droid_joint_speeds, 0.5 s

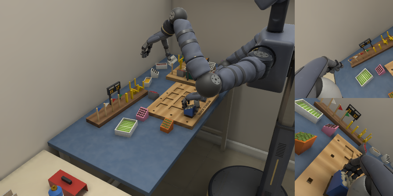R joints 45 -6 -91 95 0 -102 92, 400 146 65, 14 -1 -99, 99 -3 14, 50, tips 15 13 124, 21 78 125, 4 78 125, -13 79 121, -27 74 109. L joints 96 71 -55 107 82 -98 33, 487 368 473, 0 0 -100, -100 0 0, 96, tips 15 12 123, 21 -106 124, 4 -106 125, -13 -107 122, -28 -104 102. Torso joints 800. Base. Camera -65 1410 976, 43 -73 -53, -87 -49 -3

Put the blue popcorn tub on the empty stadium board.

[-0.03, 0.01, 0.00, -0.03, -0.02, 0.05, 0.03, 0.63, 0.000, 0.000, 0.000, 0.000, 0.000, 0.000, 0.000, 0.000, 0.000, 0.000, 0.000, 0.000, 0.000, 0.000, 0.000, 0.00, 0.00, 0.00, 0.00, 0.00, 0.00, 0.00, 0.00, 0.000, 0.000, 0.000, 0.000, 0.000, 0.000, 0.000, 0.000, 0.000, 0.000, 0.000, 0.000, 0.000, 0.000, 0.000, 0.000, 0.000, 0.000, 0.000]
